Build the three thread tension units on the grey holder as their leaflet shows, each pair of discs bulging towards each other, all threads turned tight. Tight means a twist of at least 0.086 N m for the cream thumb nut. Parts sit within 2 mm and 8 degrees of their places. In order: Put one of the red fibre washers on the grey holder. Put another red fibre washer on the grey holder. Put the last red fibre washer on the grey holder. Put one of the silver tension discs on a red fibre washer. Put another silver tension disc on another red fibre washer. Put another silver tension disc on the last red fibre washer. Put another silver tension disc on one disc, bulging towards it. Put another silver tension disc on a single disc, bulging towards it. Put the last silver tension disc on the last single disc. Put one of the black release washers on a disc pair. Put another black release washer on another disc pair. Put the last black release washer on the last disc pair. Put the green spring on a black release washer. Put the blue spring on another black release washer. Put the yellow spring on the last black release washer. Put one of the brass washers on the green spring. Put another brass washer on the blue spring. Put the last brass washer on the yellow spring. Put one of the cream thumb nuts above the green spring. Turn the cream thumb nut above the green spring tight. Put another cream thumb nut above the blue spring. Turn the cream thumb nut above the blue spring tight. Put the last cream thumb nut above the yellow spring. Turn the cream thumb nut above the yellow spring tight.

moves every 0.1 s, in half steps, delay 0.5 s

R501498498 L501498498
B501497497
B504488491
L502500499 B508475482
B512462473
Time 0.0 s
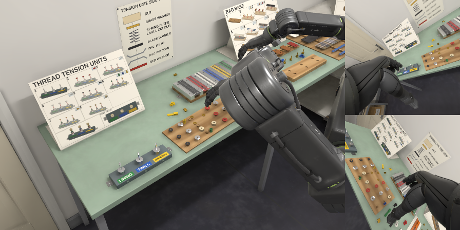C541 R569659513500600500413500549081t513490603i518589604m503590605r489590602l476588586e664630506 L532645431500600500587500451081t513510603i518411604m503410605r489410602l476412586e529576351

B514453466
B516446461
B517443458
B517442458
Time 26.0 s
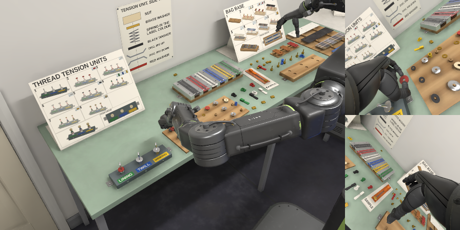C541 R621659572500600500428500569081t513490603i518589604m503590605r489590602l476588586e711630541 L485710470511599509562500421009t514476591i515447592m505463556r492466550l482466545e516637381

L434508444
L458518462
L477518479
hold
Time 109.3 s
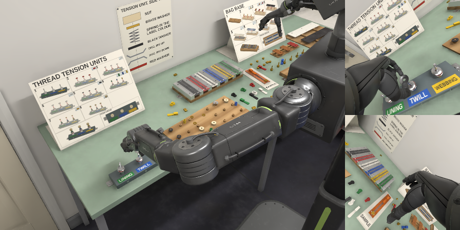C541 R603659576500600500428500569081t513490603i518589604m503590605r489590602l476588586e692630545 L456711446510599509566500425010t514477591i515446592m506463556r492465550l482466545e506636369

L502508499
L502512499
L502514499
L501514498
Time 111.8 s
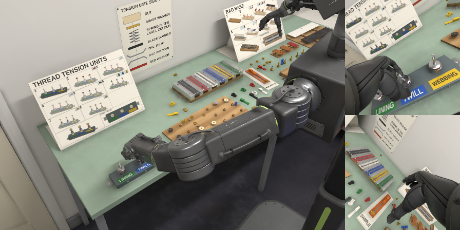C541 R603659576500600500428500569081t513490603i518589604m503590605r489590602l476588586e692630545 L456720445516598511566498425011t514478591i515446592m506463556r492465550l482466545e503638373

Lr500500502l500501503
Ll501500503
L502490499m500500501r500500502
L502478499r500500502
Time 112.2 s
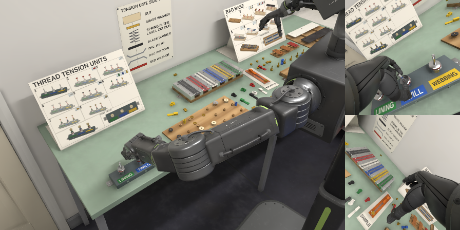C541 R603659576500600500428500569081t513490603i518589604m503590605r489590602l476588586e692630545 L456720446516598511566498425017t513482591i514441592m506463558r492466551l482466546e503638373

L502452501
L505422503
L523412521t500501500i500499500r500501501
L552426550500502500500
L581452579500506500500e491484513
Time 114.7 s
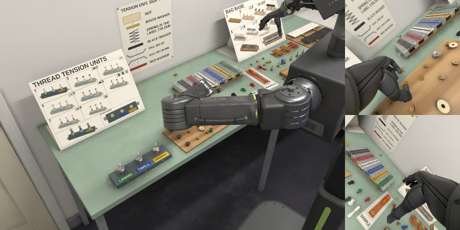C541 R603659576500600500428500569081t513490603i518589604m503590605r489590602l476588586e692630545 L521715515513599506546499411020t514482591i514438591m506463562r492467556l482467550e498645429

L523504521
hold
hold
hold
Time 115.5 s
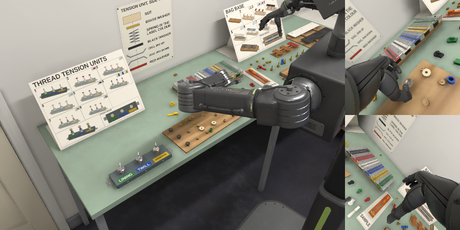C541 R603659576500600500428500569081t513490603i518589604m503590605r489590602l476588586e692630545 L539720534512599505540500409020t514482591i514438591m506463562r492467556l482467550e507651448

hold
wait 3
L499506498
L499514498
L499528498
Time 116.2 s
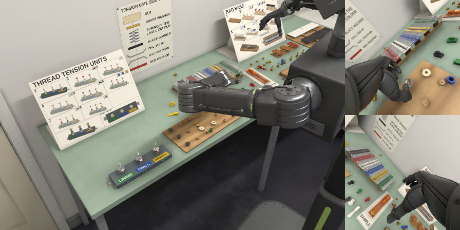C541 R603659576500600500428500569081t513490603i518589604m503590605r489590602l476588586e693630545 L539720534512599505540500409020t514482591i514438591m506463562r492467556l482467550e507651448

L499536498
L499536498
L499532498
hold
hold
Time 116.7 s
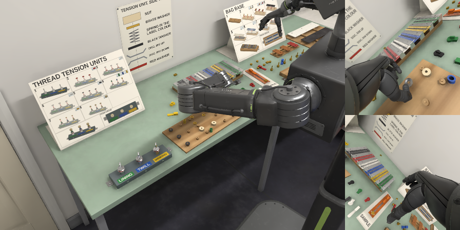C541 R603659576500600500428500569081t513490603i518589604m503590605r489590602l476588586e693630545 L539722534512599505540500409020t514482591i514438591m506463562r492467556l482467550e508652448

hold
L499500498t500497499i500502500
Lt500495500i500505501
hold
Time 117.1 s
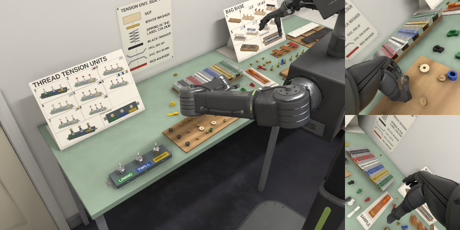C541 R603659576500600500428500569081t513490603i518589604m503590605r489590602l476588586e692630545 L539727534512599505540500409020t514482591i514438591m506463562r492467556l482467550e509655448

Li501505500
Li501506500
Lt501499500i501506500
Li500501500
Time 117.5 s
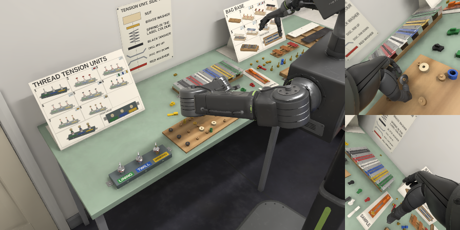C541 R603659576500600500428500569081t513490603i518589604m503590605r489590602l476588586e693630545 L539727534512599505540500409016t514480590i514440591m506463562r492467556l482467550e509656448

Lt500499499i500502499r500500499
Lt500498498i500502498m500500497r500500498l500500498
Lt500497498i501505498r500500497
Lt500497499l500500498
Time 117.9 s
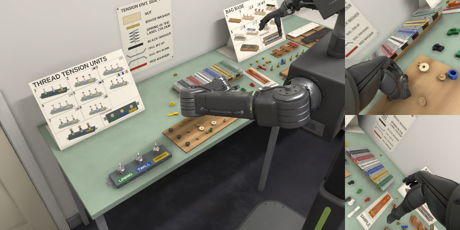C541 R603659576500600500428500569081t513490603i518589604m503590605r489590602l476588586e692630545 L539727534512599505540500409011t514478591i515446592m506463562r492467556l482467550e509656448

Lm500500497r500500498l500500498
Lr500500498
Ll500500498
L501500498
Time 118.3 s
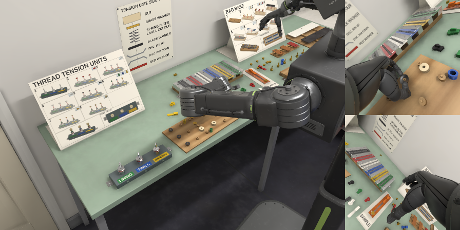C541 R603659576500600500428500569081t513490603i518589604m503590605r489590602l476588586e692630545 L539727534512599505540500409010t514477590i515446592m506463560r492467554l482467549e509656448

hold
Lm500500499r500499499l500499499
L499498496
L499496496
L499494496
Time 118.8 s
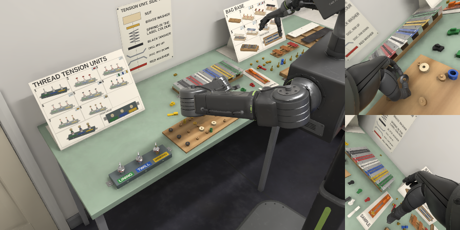C541 R603659576500600500428500569081t513490603i518589604m503590605r489590602l476588586e692630545 L539727534512599505541500409010t515477591i515446592m506463557r492466551l482467546e509656448

L499490498
L499486498
L499476496e495480504
L496466493
L483456478500498500500
L466454460500496500500
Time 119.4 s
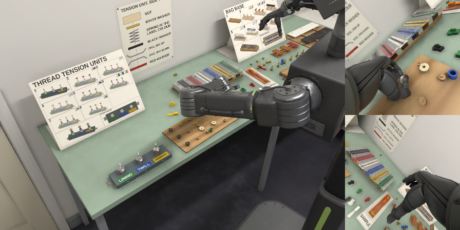C541 R603659576500600500428500569081t513490603i518589604m503590605r489590602l476588586e692630545 L539727534512599505540500409010t515477591i515447592m506463556r492466550l482466545e509655448

L443460433500492500500
L423468412500490500500e451470410
L410476395499488498500e450470390
L401480387499486498500e455470378
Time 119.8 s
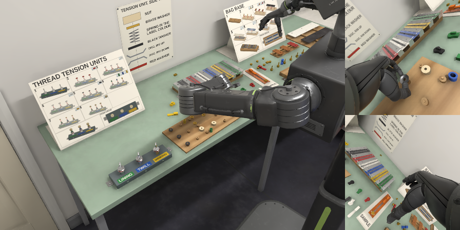C541 R603659576500600500428500569081t513490603i518589604m503590605r489590602l476588586e692630545 L538723533512599506541500409010t515477591i515447592m506463556r492466550l482466545e507652447

L398482382499486498500e461466372
L395482380498486501500
L395480378498486501500
L395480378498486501500
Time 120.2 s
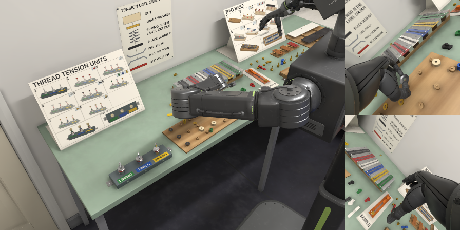C541 R603659576500600500428500569081t513490603i518589604m503590605r489590602l476588586e693629545 L528717522511599506545501411010t515477591i515447592m506463556r492466550l482466545e500648435

L395480378500486500500
L395480378500486500500e509466371
L395482380499486498500
L395482380500486500500
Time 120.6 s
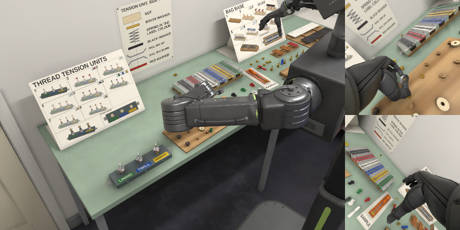C541 R603659576500600500428500569081t513490603i518589604m503590605r489590602l476588586e693629545 L512714504511599507551501414010t515477591i515447592m506463556r492466550l482466545e495643415

L396482382500488500500
L398484382498490501500
L404486388
L413494400
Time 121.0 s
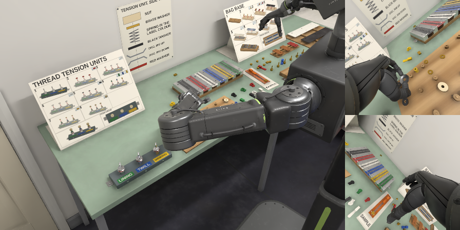C541 R603659576500600500428500569081t513490603i518589604m503590605r489590602l476588586e693629545 L496711486510599508558501418010t515477591i515447592m506463556r492466550l482466545e496638394

L435504425
L457514450
L475516472
hold
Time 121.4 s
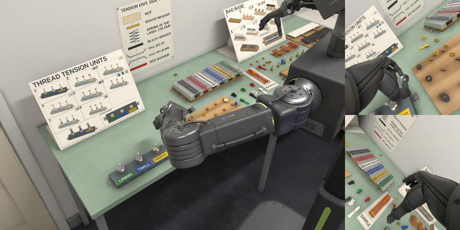C541 R603659576500600500428500569081t513490603i518589604m503590605r489590602l476588586e693629545 L481709468510599508562500422010t515477591i515447592m506463556r492466550l482466545e501635377

hold
L501500498
hold
hold
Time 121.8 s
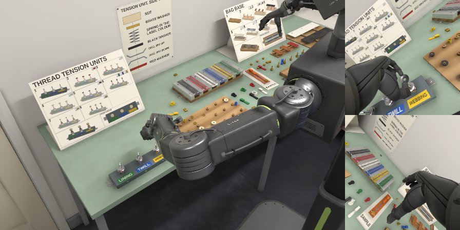C541 R603659576500600500428500569081t513490603i518589604m503590605r489590602l476588586e692630545 L472710458510599508562500422010t515477591i515447592m506463556r492466550l482466545e504635372

hold
hold
L502500501
hold
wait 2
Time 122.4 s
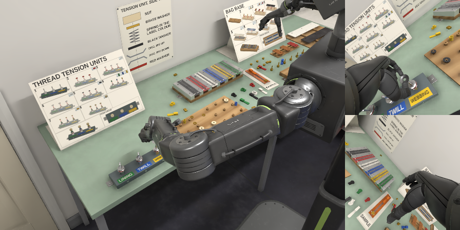C541 R603659576500600500428500569081t513490603i518589604m503590605r489590602l476588586e692630545 L471711457510599508563500422010t515477591i515447592m506463556r492466550l482466545e504635372

L504498499
L504500499501500498500
L505502496503500497500
L503506497
L503508497
L501508498
L502508499
L502510499
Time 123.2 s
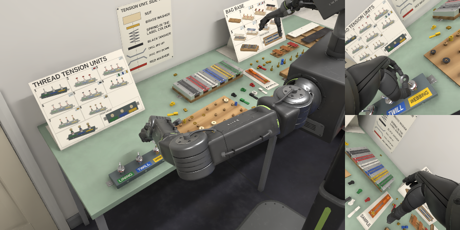C541 R603659576500600500428500569081t513490603i518589604m503590605r489590602l476588586e692630545 L472711458511599508563500422010t515477591i515447592m506463556r492466550l482466545e504635372

L502512499
L502514499
L502514499
L502514499
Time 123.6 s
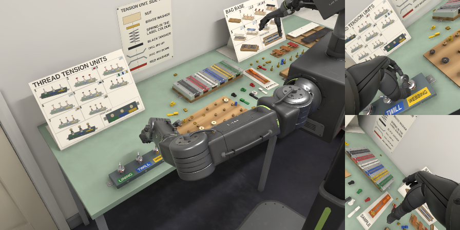C541 R603659576500600500428500569081t513490603i518589604m503590605r489590602l476588586e692630545 L472712457512599509563500422010t515477591i515447592m506463556r492466550l482466545e504636372

L502514499
L502514499
L501514498
L501516498e495498510
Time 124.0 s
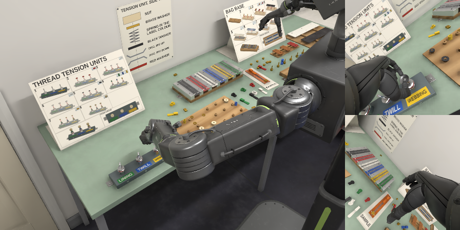C541 R603659576500600500428500569081t513490603i518589604m503590605r489590602l476588586e692630545 L472714457512599509563500422010t514477591i515447592m506463556r492466550l482466545e504636373

L502516499
L502512499
L502510499
hold
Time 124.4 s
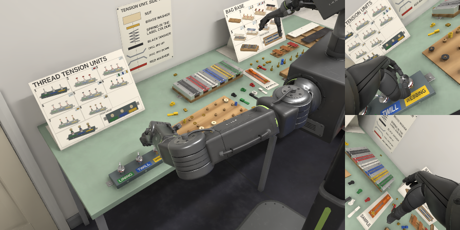C541 R603659576500600500428500569081t513490603i518589604m503590605r489590602l476588586e692630545 L472717457512599509563500422010t514477591i515447592m506463556r492466550l482466545e503637374

hold
hold
L502500499
hold
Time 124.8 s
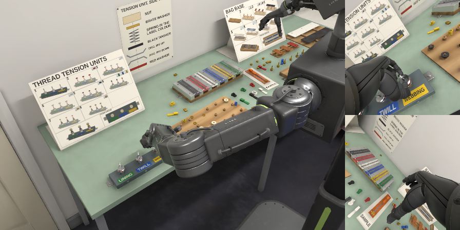C541 R603659576500600500428500569081t513490603i518589604m503590605r489590602l476588586e692630545 L472719457512599509563500422010t514477591i515447592m506463556r492466550l482466545e503637375

hold
Lt500499499i500502499
Lt500499500i500501500
Lt500501500i500499500
Lt500502500i500498500
Lt500503501i500497500
Lt499505500i499494500m500500502r500500501l500500501
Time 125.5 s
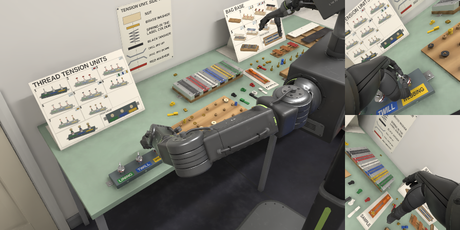C541 R603659576500600500428500569081t513490603i518589604m503590605r489590602l476588586e692630545 L472720457512599509563500422010t514477591i515447592m506463556r492466550l482466545e502637375

Lt500503500m500500504r500500503l500500502
Lm500500505l500500502
Lr500500503l500500502
Lm499500503
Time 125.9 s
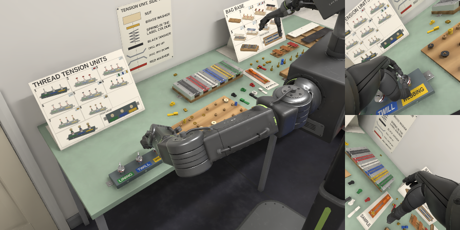C541 R603659576500600500428500569081t513490603i518589604m503590605r489590602l476588586e692630545 L472720458512599509563500422012t514478591i515445592m506463556r492466550l482466545e502637375

L501494498r500500502l501501503
L501486498
L501470498
L502452499
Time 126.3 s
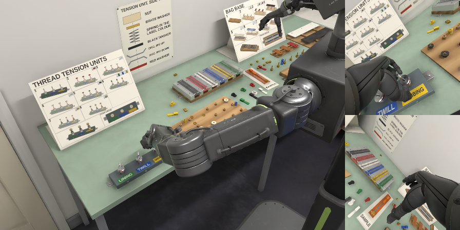C541 R603659576500600500428500569081t513490603i518589604m503590605r489590602l476588586e692630545 L472720457512599509563500422018t514482591i514440592m506463560r492466553l482466547e502637375

L502436499
L502428499
L501432498
L502444499
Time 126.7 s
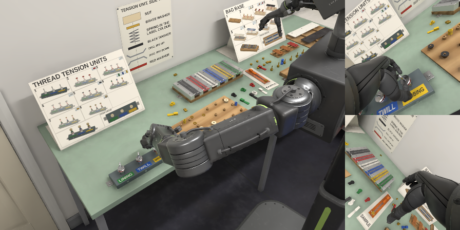C541 R603659576500600500428500569081t513490603i518589604m503590605r489590602l476588586e692630545 L472718457511599509563500422018t514482591i514440592m505463562r492466555l482467550e503637374

L502462499
L502478499
hold
hold
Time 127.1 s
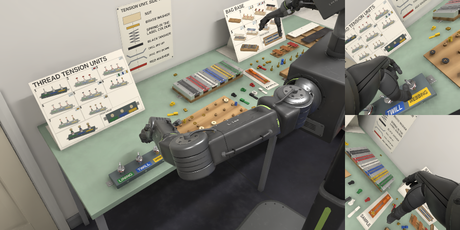C541 R603659576500600500428500569081t513490603i518589604m503590605r489590602l476588586e692630545 L472709457511599509563500422018t514482591i514440592m505463562r492466555l482467550e505634371

hold
hold
Li500499501
Lt500504506i500493508m500499510
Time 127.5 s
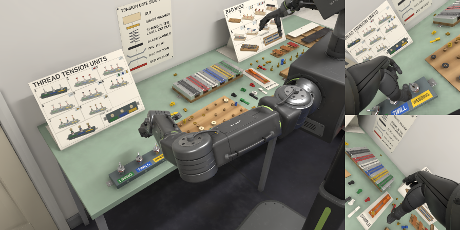C541 R603659576500600500428500569081t513490603i518589604m503590605r489590602l476588586e692630545 L472704457511599509563500422018t514482591i514440592m505463562r492466555l482467550e506634369

Lt500515513i501482513m499488530
Lt499524512i503476510m499469539
L502498499t500523506i505480504m501452531
Lt499514500i505490500m501462514
Lt499507499i504496500m501477502
Li502499500m501489499
hold
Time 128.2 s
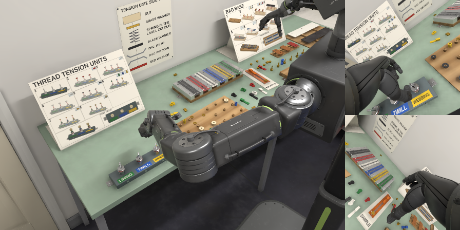C541 R603659576500600500428500569081t513490603i518589604m503590605r489590602l476588586e692630545 L472704457512599509563500422036t514491601i514426603m504459583r492466555l482467550e506634369

Lm500497500
L504498499t500492501i500506501m500508500
L509500502498500501500t500487501i500512501m500513500
L518500505497502503500t500487501i500512500m500512500
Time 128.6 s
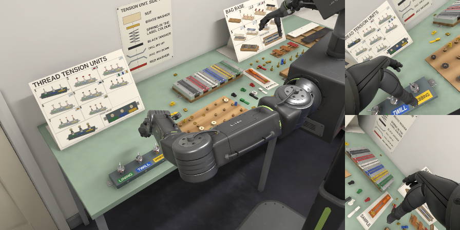C541 R603659576500600500428500569081t513490603i518589604m503590605r489590602l476588586e692630545 L472704457511599509563500422081t513510603i520411604m505415605r492466555l482467550e506634369

L530502510495504505500i500511500m500512500
L544506515496504507500t500493501i500512500m500512500
L557510517496504507500t500495499i500513500m500512500
L569516522496506507500t500498498i500512500m500512500
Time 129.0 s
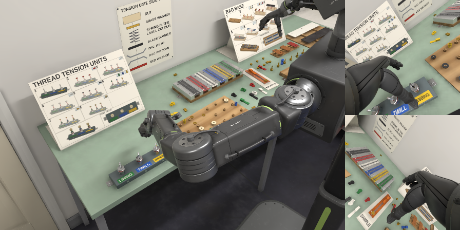C541 R603659576500600500428500569081t513490603i518589604m503590605r489590602l476588586e692630545 L472704457511599509563500422081t512508603i520415605m505415605r492466555l482467550e506634369

L578522526496506507500t500494499i500505500m500505500
L581528529496506507500t500491500i500505500m500505500
L583536528496506507500t500489500e480510539
L580538527496506507500t500498500i500503500
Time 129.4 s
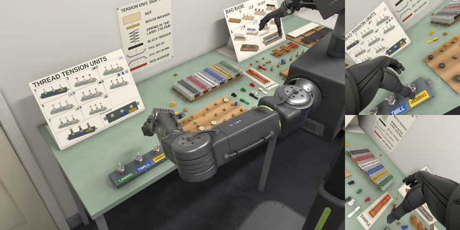C541 R603659576500600500428500569081t513490603i518589604m503590605r489590602l476588586e692630545 L477704459509599507561500421051t513494606i520431606m505431605r492466555l482467550e505634370

L576538524496504507500t500496499i500504499m500504499r500500498l500500498
L566536521495504505500t500497500i500499500m500501500r500500501l500501500
L557532517495504505500t500495500i500501500m500501500r499500500l500500499
L543526513t500499500i500498500m500499500r500500501l500500501
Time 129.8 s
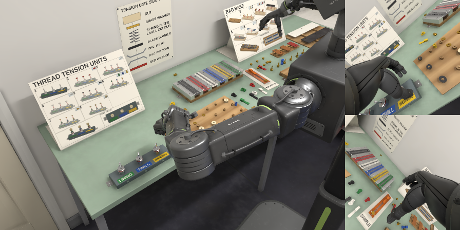C541 R603659576500600500428500569081t513490603i518589604m503590605r489590602l476588586e692630545 L488708463505600504559500419035t513487605i520440605m505439605r492466555l482467550e503636374

L532518510t500499500m500499500
L520512505i500499500
L513506502
hold
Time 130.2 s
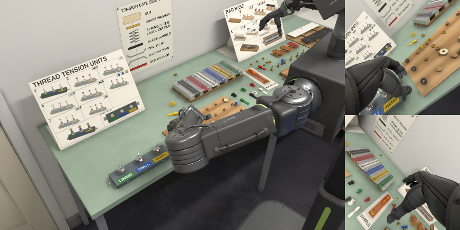C541 R603659576500600500428500569081t513490603i518589604m503590605r489590602l476588586e692630545 L499714467501600501557500418027t513482604i520442605m505443605r492466555l482468549e500638380

hold
hold
hold
hold
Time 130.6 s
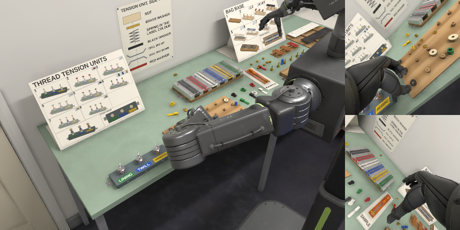C541 R603659576500600500428500569081t513490603i518589604m503590605r489590602l476588586e692630545 L504717469500600500556500417026t513480604i520441605m505442605r492466555l482467550e499640384

hold
L499498498
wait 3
L499506496
L499516496
L499528496
L499536498
L501536498
L501530498
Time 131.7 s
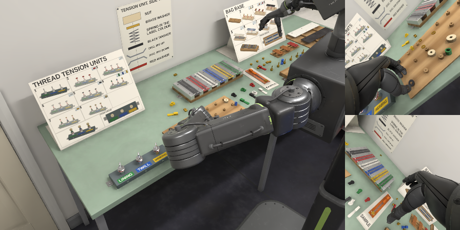C541 R603659576500600500428500569081t513490603i518589604m503590605r489590602l476588586e692630545 L504717469500600500556500417026t513480604i520441605m505442605r492466555l482467550e499640384

L501520498
hold
hold
Lt500497500i500502500m500502500
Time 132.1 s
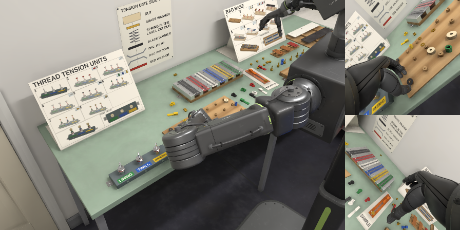C541 R603659576500600500428500569081t513490603i518589604m503590605r489590602l476588586e692630545 L504722469500600500556500417026t513480604i520441605m505442605r492466555l482467550e499642385

Lt500495500i500504500m500504500
Lt500495500i500504500m500504500
Lt500496500i500505500m500504500
Lt500496500i500505500m500504500
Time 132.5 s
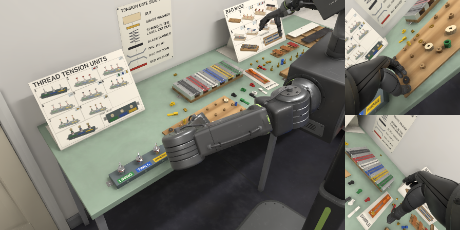C541 R603659576500600500428500569081t513490603i518589604m503590605r489590602l476588586e692630545 L504725469500600500556500417026t513480604i520441605m505442605r492466555l482467550e499644386

Lt500496500i500505500m500504500
Lt500501500i499500500m500504500
Lt500501500i500499500m500505500
Lt500495498i499503499m500501499
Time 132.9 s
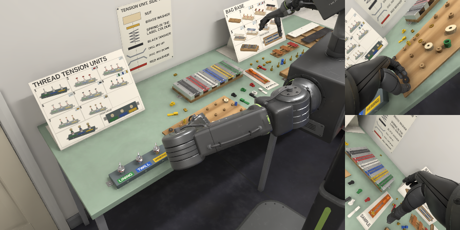C541 R603659576500600500428500569081t513490603i518589604m503590605r489590602l476588586e692630545 L504725469500600500556500417018t513476604i520445605m505445605r492466555l482467550e499644386

Lt500493498i500504499r500500498l500500498
Lm500500499
Lt501495499m500502499r500500497
Ll500499498
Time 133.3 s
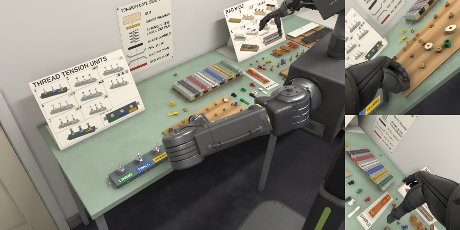C541 R603659576500600500428500569081t513490603i518589604m503590605r489590602l476588586e692630545 L504725469500600500556500417015t513475605i520447606m505449605r492466555l482467550e499644386

Li499504499r500500498
hold
hold
L502498499
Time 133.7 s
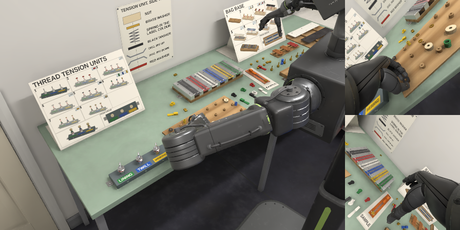C541 R603659576500600500428500569081t513490603i518589604m503590605r489590602l476588586e692630545 L504725469500600500556500417013t512473604i520448605m505449605r492466554l482467548e499644386

L502494499
L502490499
L501486498
L501478498
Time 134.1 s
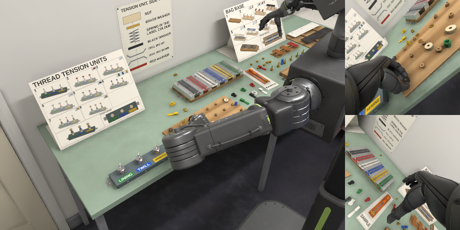C541 R603659576500600500428500569081t513490603i518589604m503590605r489590602l476588586e692630545 L504725469500600500556500417012t512474604i520448605m505450604r492466551l482466547e499644386

L499468496e499478490
L490452493
L477442486500496500500
L452436472500494500500
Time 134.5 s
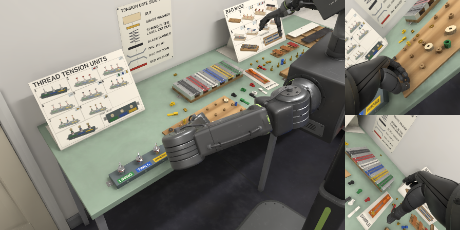C541 R603659576500600500428500569081t513490603i518589604m503590605r489590602l476588586e692630545 L504724469500600500556500417012t512474604i520448605m505450604r492466551l482466547e499643385

L430438460500492500500m500501500r499499499
L406444448500490500500
L394448441500490500500
L384458435500490500500
